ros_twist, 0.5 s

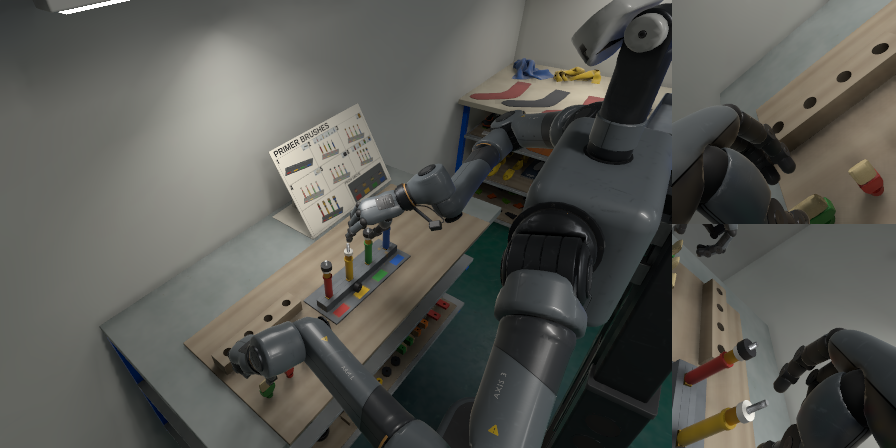R 487 43 192, 47 2 -88, 55 78 31, 30, tips 17 15 124, 26 78 125, 6 44 75, -13 40 67. L 488 424 94, 1 -1 -100, -100 10 -1, 34, tips 17 -22 123, 26 -72 125, 6 -72 124, -13 -41 66. Camera 38 711 875, 48 -61 -63, -81 -58 -6

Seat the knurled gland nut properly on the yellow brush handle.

right_twist: {linear: {x: -0.003, y: 0.039, z: -0.089}, angular: {x: -0.26, y: -0.35, z: 0.41}}
right_gripper: {position: 0.030}
right_thumb: {thumb_x: 0.000, thumb_y: 0.000, thumb_z: 0.000}
right_index: {index_x: 0.000, index_y: 0.000, index_z: 0.000}
right_middle: {middle_x: 0.000, middle_y: 0.000, middle_z: 0.000}
right_ring: {ring_x: 0.000, ring_y: 0.000, ring_z: 0.000}
left_twist: {linear: {x: 0.000, y: 0.000, z: 0.000}, angular: {x: 0.00, y: 0.00, z: 0.00}}
left_gripper: {position: 0.033}
left_thumb: {thumb_x: 0.000, thumb_y: 0.000, thumb_z: 0.000}
left_index: {index_x: 0.000, index_y: 0.000, index_z: 0.000}
left_middle: {middle_x: 0.000, middle_y: 0.000, middle_z: 0.000}
left_ring: {ring_x: 0.000, ring_y: 0.000, ring_z: 0.000}
